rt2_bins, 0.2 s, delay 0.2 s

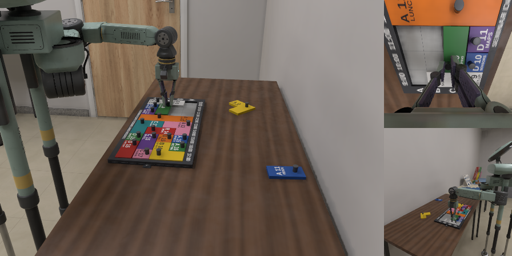R 544 243 44, 0 0 -100, -97 25 0, 12. Base. Camera 452 -954 517, 14 89 -44, 99 -15 1

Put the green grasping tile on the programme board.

0 128 128 127 128 128 128 255 128 128 128
